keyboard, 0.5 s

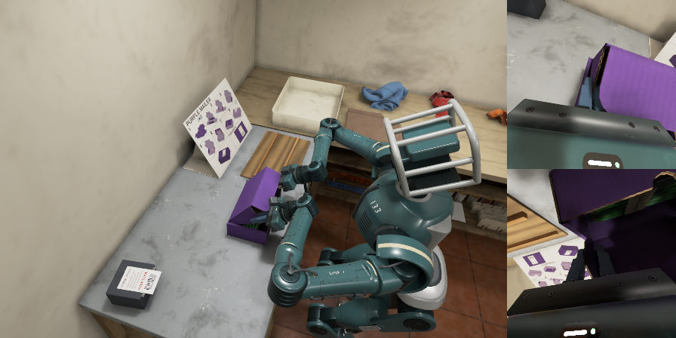R 90 905 888, -77 57 29, -38 -5 -92, 23. L 29 904 701, -79 58 20, 22 -4 97, 2. Base. Camera 1803, 2 69 73, 100 -3 0

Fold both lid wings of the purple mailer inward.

R> d48 r38 w26 i9 q15 l8 z42 L> x2
